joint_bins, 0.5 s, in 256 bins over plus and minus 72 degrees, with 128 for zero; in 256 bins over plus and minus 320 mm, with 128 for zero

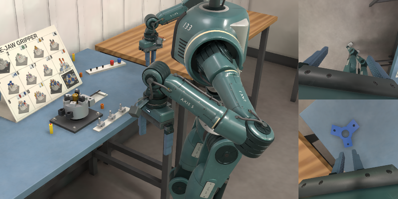R joints 93 111 -118 118 -103 69 -118, 231 -495 71, 0 1 -100, 79 61 0, 22. L joints -43 65 64 135 90 -116 61, 232 420 238, -1 -1 -100, 58 -82 0, 110. Torso joints 483. Base. Camera 273 1456 945, -2 -87 -48, -100 1 3

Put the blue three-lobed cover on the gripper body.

130 128 124 128 126 127 129 52 128 128 128 128 128 128 128 255 128 128 128 128
